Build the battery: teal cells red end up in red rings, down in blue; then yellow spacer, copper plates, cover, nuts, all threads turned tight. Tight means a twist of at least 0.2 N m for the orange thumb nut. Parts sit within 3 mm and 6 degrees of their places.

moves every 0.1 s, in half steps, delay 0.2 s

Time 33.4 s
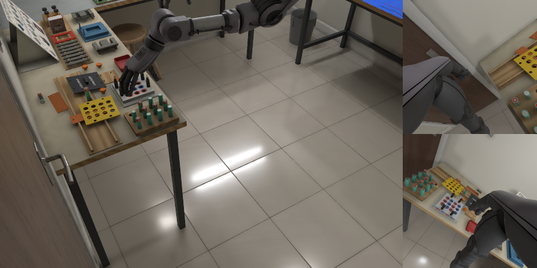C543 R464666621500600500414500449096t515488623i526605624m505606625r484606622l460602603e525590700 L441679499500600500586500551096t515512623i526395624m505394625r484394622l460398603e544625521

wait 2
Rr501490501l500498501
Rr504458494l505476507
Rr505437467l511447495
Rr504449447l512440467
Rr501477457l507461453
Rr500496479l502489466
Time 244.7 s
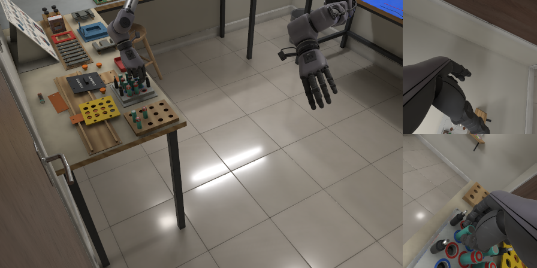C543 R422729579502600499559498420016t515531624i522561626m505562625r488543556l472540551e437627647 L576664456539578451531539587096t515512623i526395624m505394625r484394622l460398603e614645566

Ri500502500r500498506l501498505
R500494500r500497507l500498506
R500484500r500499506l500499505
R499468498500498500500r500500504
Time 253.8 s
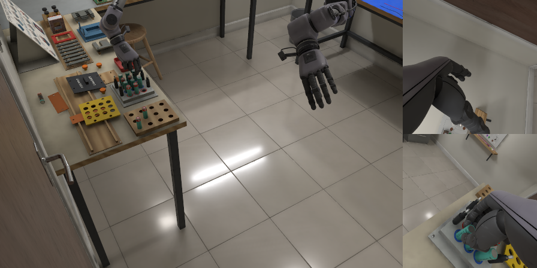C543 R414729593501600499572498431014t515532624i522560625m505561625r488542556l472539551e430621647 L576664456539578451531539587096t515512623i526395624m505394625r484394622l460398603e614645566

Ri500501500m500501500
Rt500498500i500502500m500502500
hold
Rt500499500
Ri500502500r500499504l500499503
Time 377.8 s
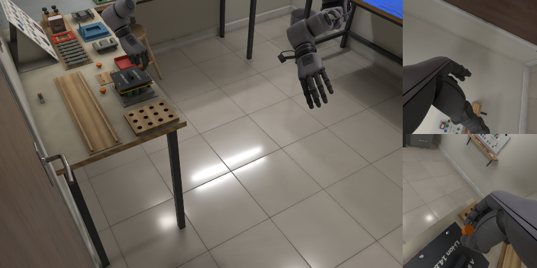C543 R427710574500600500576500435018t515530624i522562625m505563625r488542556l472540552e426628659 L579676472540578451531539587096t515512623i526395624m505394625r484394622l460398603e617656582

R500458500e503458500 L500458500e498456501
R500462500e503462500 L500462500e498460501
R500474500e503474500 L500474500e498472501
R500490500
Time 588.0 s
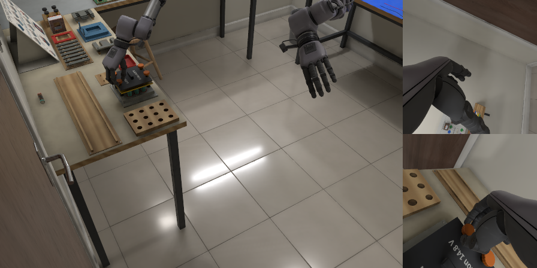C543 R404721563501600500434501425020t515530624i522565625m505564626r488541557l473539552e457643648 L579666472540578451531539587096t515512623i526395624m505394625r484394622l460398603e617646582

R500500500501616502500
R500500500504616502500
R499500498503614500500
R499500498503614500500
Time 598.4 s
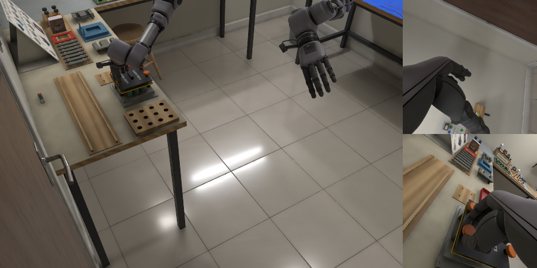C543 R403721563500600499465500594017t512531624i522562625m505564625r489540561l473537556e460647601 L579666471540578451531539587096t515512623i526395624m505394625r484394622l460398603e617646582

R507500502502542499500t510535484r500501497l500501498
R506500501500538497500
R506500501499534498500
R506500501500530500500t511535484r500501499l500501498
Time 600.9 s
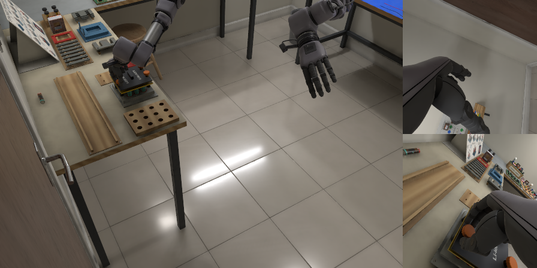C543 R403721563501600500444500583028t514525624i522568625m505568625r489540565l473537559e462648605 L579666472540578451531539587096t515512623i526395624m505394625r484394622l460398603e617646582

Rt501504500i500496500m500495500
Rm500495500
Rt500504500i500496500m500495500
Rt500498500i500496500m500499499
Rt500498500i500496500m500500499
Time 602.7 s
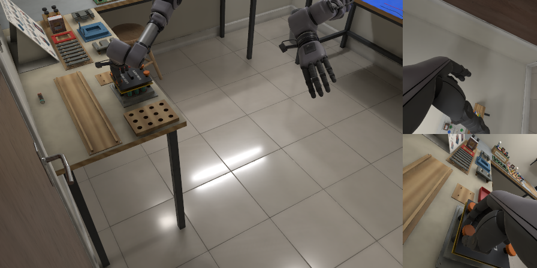C543 R403721563499600499468500595017t511530624i522561624m505563625r488540558l473538553e459646600 L579666472540578451531539587096t515512623i526395624m505394625r484394622l460398603e617646582

R508500501500540497500
R510500500500536497500t513535484r500501499l500501499
R509500498500530497500
R509500498500526497500
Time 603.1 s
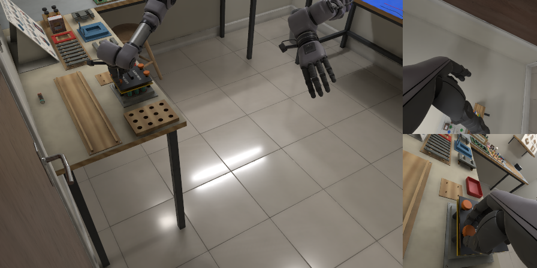C543 R403721563499600500498500600017t509530624i522560625m505563625r488542556l472539552e454643594 L579666472540578451531539587096t515512623i526395624m505394625r484394622l460398603e617646582

R509500498500518500500t515536484r500501500
hold
hold
hold
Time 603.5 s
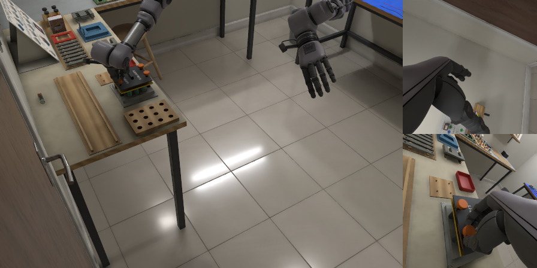C543 R403721563499600500514500599017t511530624i522559625m505564626r488542556l472540551e451641591 L579666472540578451531539587096t515512623i526395624m505394625r484394622l460398603e617646582

Rt504518494i499493497m500489495
Rt499500500i500499500m500499500
Rt499499500i500501500m500501500
R510500497500502497500
Rt500500499i500500499m500500499
Rt500500499i500499499m500501499
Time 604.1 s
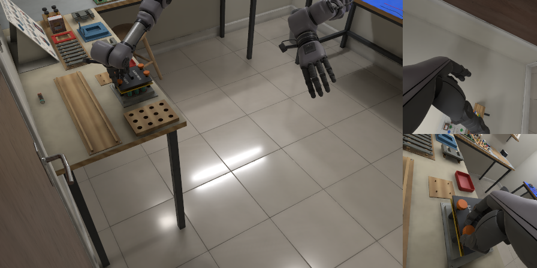C543 R403721563499600500515500599020t516529624i522562625m505565626r488543556l472540551e451641591 L579666472540578451531539587096t515512623i526395624m505394625r484394622l460398603e617646582

Rt500496500i500502500m500504500
Rt500495500i500504500m500505500r500498504l500499504
Ri500505500m500503500r500499505
Rt499499500i500505500r500499505l500499504
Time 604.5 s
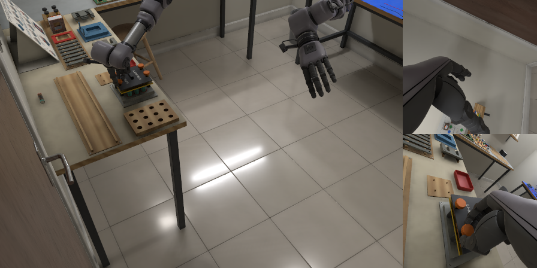C543 R404721563500600500515500599024t516527624i522565625m505567625r488543556l472540551e451641591 L579666472540578451531539587096t515512623i526395624m505394625r484394622l460398603e617646582

R500494500i500502500m500499500r500499505l500499504
R500482500r500499505l500499504
R496476508500490500500i500499500r500499504
R489478516500476500500l500499502
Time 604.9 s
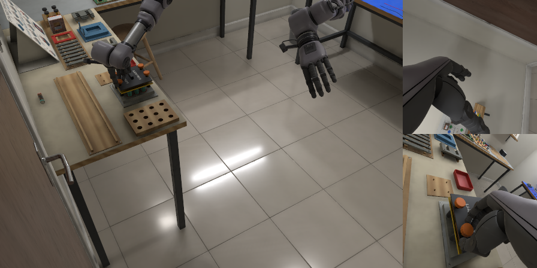C543 R404720563500600500516500599031t515524624i523570625m505570625r488541562l473539556e451641592 L579666472540578451531539587096t515512623i526395624m505394625r484394622l460398603e617646582

R485486526500458500500
R479494533500438500500
R477500539500428500500
R475500543500424500500
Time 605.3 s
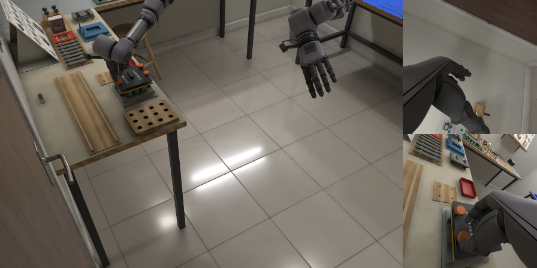C543 R401716567500600500492500600030t515524624i522569625m505569625r489540566l473537559e454646603 L579666471540578451531539587096t515512623i526395624m505394625r484394622l460398603e617646582

R477504537500434500500
R483514528500450500500
R489520516498470501500
R496524508498488501500
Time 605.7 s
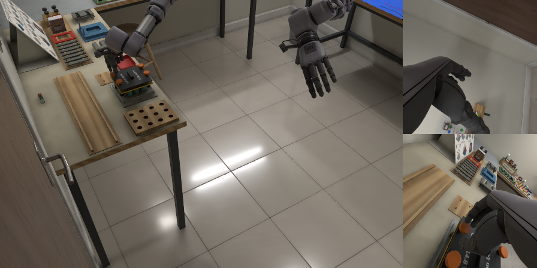C543 R397716574501600500447500585030t515524624i522569625m505569625r489540566l473537559e457648617 L579666472540578451531539587096t515512623i526395624m505394625r484394622l460398603e617646582

R500520503
hold
hold
hold
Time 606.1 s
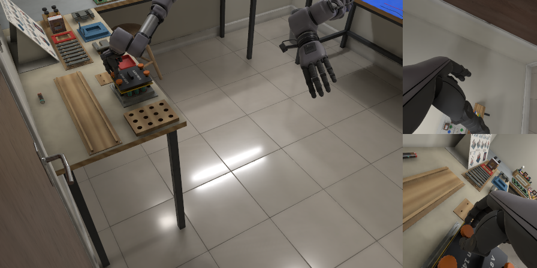C543 R396721577501600500436500577030t515524624i522569625m505569625r489540566l473537559e458648621 L579666472540578451531539587096t515512623i526395624m505394625r484394622l460398603e617646582

Rt500502500i500497500m500497500
Rt500504500i500496500m500495500
Ri500496500m500495500
Rt500503500i500496500m500495500
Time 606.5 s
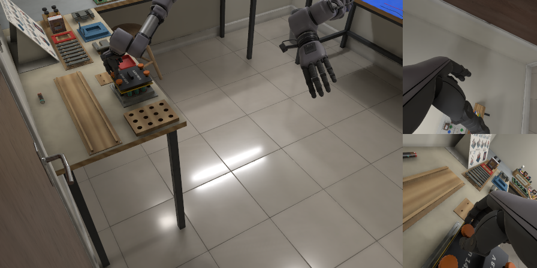C543 R396721577500600500436500577026t515526624i522567625m505566625r489540566l473537559e458648621 L579666472540578451531539587096t515512623i526395624m505394625r484394622l460398603e617646582

Rt500503500i500496500m500499500
Rt500498500i500495500
Rt501507498i500497499m500496498
Rt502521493i499491496m500488495r500500498l500501498
Rt503527490i499488495m500486494r500500497l500500497
Rt502525491
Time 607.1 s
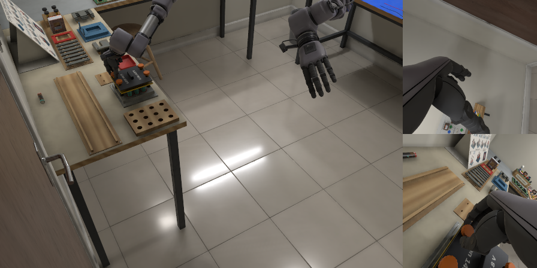C543 R395721577500600500436500577021t515528624i522563625m505563625r489540566l473537559e458648621 L579666472540578451531539587096t515512623i526395624m505394625r484394622l460398603e617646582

R499500498t502525491i499488496r500500497l500500498
Ri499487496r500500497l500500498
R499500498500506500500t503527490i499486496m500486494l500500498
R499500498500514500500t504531488i499485495m500484493r500500497l500500498
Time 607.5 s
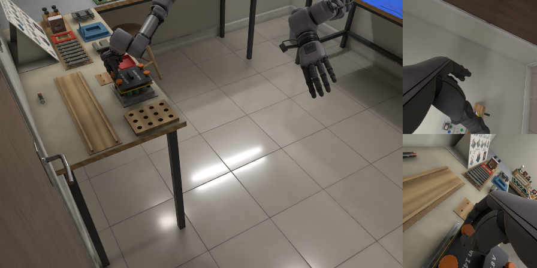C543 R395721577500600500436500577018t515530623i522563625m505562625r489540563l473537556e458648620 L579666472540578451531539587096t515512623i526395624m505394625r484394622l460398603e617646582

R500500497500522500500t504533486i499484494m500483492l500501498
R502500499500530500500t505534485i499483493r500501497l500501498
R502500499500536500500m500482491l500501498
R503500500500540500500r500501498l500501498
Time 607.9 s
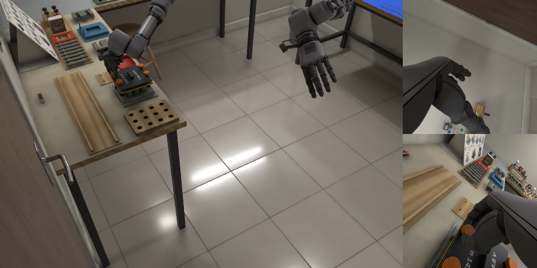C543 R395721576500600500444500583017t514531623i522563625m505563625r489540559l473538554e457648618 L579666472540578451531539587096t515512623i526395624m505394625r484394622l460398603e617646582

R504500499500542500500t508533485r500501499
R504500499502542499500
R504500499502540499500
R504500499499538498500
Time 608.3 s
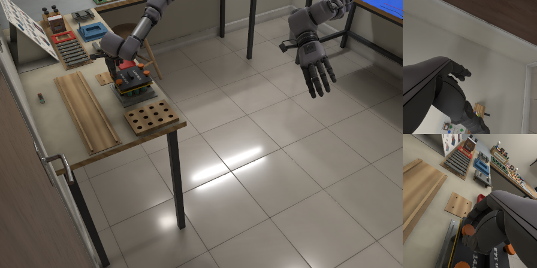C543 R395721576500600500470500595017t511531623i522562625m505563625r488542557l472539551e453647611 L579666472540578451531539587096t515512623i526395624m505394625r484394622l460398603e617646582

R506500498499532498500
R506500498500528500500t510533485m500481491r500501499l500501499
R506500498500520500500
hold
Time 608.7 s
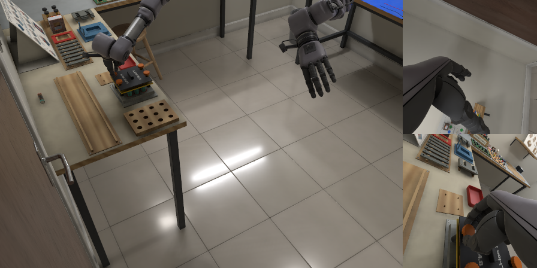C543 R395721577500600500496500600017t511531623i522562625m505563625r488542556l472539551e449644606 L579666472540578451531539587096t515512623i526395624m505394625r484394622l460398603e617646582

R506500498500504497500t511533485
hold
hold
Rt506518494i499492497m500490496
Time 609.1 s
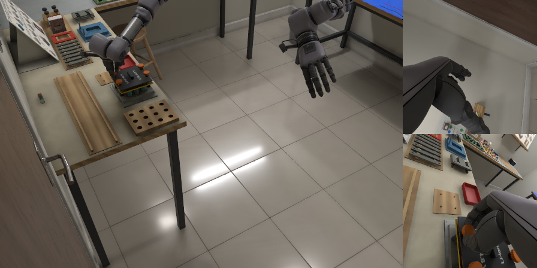C543 R395721577500600500505500600017t511531623i522562625m505563625r488543555l472540550e448643605 L579666472540578451531539587096t515512623i526395624m505394625r484394622l460398603e617646582

Rt499500500i500499500m500499500
Ri500501500m500501500
Rt500499500
Ri500500499m500501500
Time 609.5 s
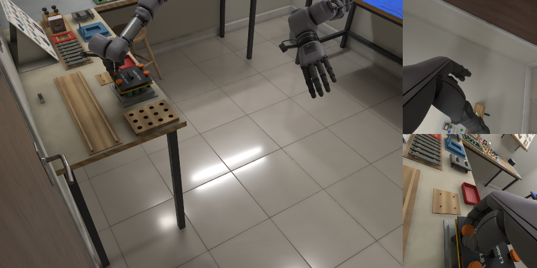C543 R395721577500600500505500600020t511529624i522564625m505564626r488543555l472540550e448643604 L579666472540578451531539587096t515512623i526395624m505394625r484394622l460398603e617646582

Rt500499500i500500499
Rt500495500i500503500m500504500r500500501
Rt502495500i500505500r500498505l500499504
Rt503497501i500505501r500499505l501497505
Rt503499501r500499505l501498506
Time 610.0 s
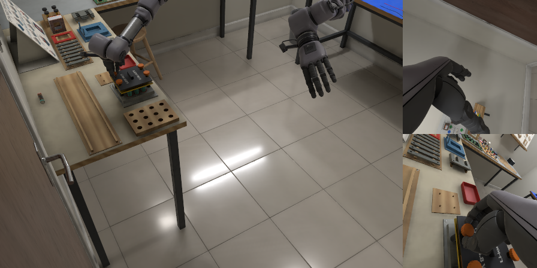C543 R396721576500600500505500600024t511528624i522566625m505566626r488543556l472540550e448643604 L579666472540578451531539587096t515512623i526395624m505394625r484394622l460398603e617646582

R500494500i500500501r500499505l500499505
R500484500i500498500r500499505l500500504
R506478501500494500500t501501500r500499504
R514476502500484500500
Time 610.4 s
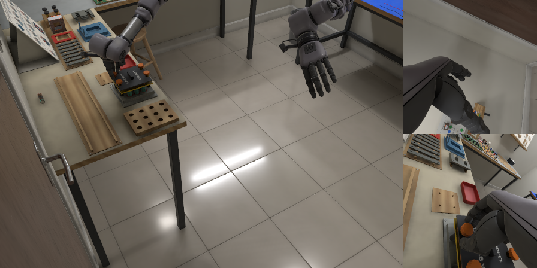C543 R396720576500600500505500600031t514524625i523571626m505569626r489541563l473538558e448644605 L579666472540578451531539587096t515512623i526395624m505394625r484394622l460398603e617646582

R532484503500468500500
R550494503500452500500
R565500504500438500500
R571502505500432500500
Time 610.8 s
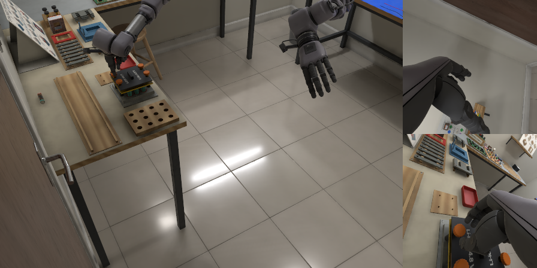C543 R401715577500600500488500599030t515525625i522569626m505569626r489540566l473538559e455647614 L579666471540578451531539587096t515512623i526395624m505394625r484394622l460398603e617646582

R571502505500430500500
R572500504500428500500
R571500505498432501500
R566502506498436501500
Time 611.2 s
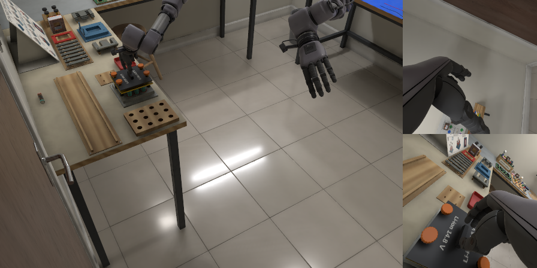C543 R414716577501600500446500584030t515525625i522569626m505569626r489540566l473538559e469651624 L579666472540578451531539587096t515512623i526395624m505394625r484394622l460398603e617646582

R552508503500448500500
R537516500500462500500
R522522499498478501500
R507524502
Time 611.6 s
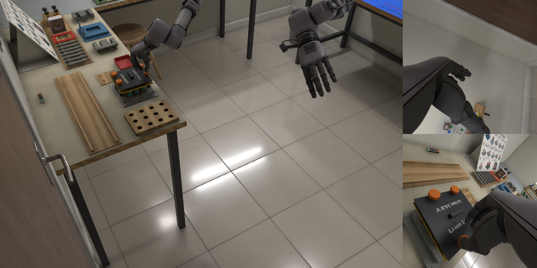C543 R429716578500600501412500548030t515525625i522569626m505569626r489540566l473538559e489650637 L579666472540578451531539587096t515512623i526395624m505394625r484394622l460398603e617646582

R501520502
R500510500499500498500
hold
hold
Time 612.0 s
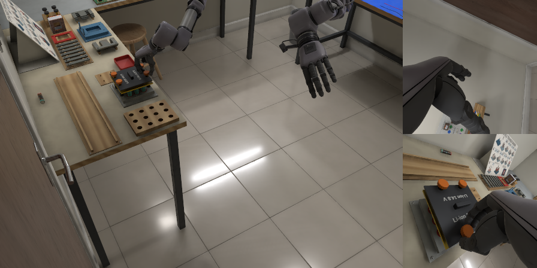C543 R430721578500600500409499542030t515525625i522569626m505569626r489540566l473538559e490649637 L579666472540578451531539587096t515512623i526395624m505394625r484394622l460398603e617646582

Rt500502500i500498500m500498500
Rt500506500i499494500m500494500
hold
Rt500505500i499494500m500494500
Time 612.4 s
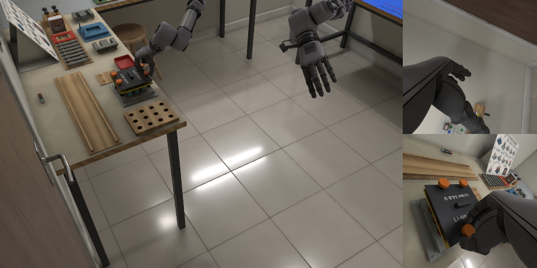C543 R430721578500600500409500542028t515526625i522568626m505568626r489540566l473538559e490649637 L579666472540578451531539587096t515512623i526395624m505394625r484394622l460398603e617646582

Rt500501500i500498500m500499500
Rt501515496i499492498m500493497r500500499l500500499
R500500500t503529489i499486495m500487494r500500497l500500498
Rt505538482i498481492m500482491l500500497
Rr500500497
Rt505537482i498480492m500481491r500500497l500500498
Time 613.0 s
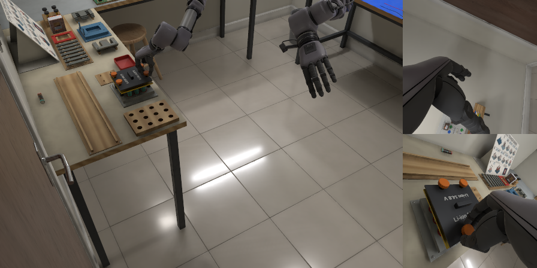C543 R431721578500600500409500542018t515530624i522563626m505563625r489540564l473538558e490649637 L579666472540578451531539587096t515512623i526395624m505394625r484394622l460398603e617646582

R497498500500504500500l500500498
R497498500500510500500r500500497l500500498
R498498501500518500500
R498498501500528500500r500501497l500501498
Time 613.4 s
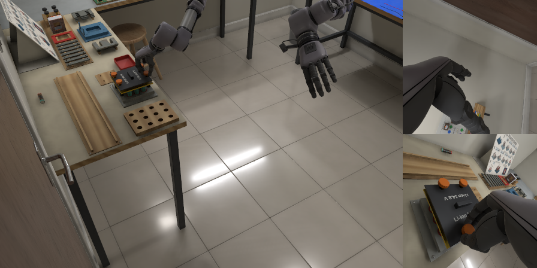C543 R431721578500600500410500544017t514531624i522563625m505563625r489540561l473538555e490650636 L579666472540578451531539587096t515512623i526395624m505394625r484394622l460398603e617646582

R500498503500536500500
R501498504500538500500
R502500503502540499500t509537483r500501498l500501498
R504500505502542499500
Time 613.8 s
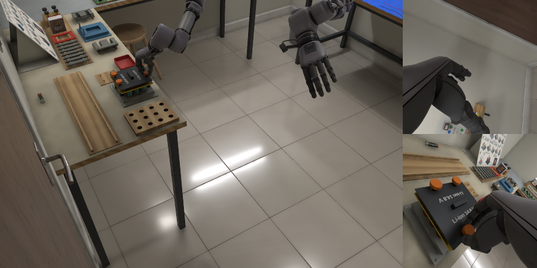C543 R430721578500600499420501560017t511531624i522562625m505563626r488541558l473538553e488650633 L579666471540578451531539587096t515512623i526395624m505394625r484394622l460398603e617646582

R505498506502544499500t513537482i499482493m500480490r500501499
R506498505502540499500
R506500505502534499500
R505500504502532499500t515537482l500501500
